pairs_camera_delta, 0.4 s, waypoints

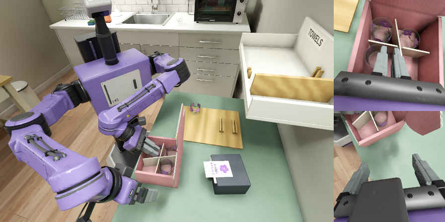R -81 214 467, 34 44 83, 88 16 -45, 94. L -48 160 670, 73 58 36, -18 68 -71, 14. Base. Camera 1418, -6 -73 -68

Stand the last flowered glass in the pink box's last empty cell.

R: position x=+0 y=+0 z=-1 rotation rx=+0.1 ry=-0.1 rz=-0.3 | L: position x=+9 y=-43 z=-18 rotation rx=+0.8 ry=+3.0 rz=+5.2
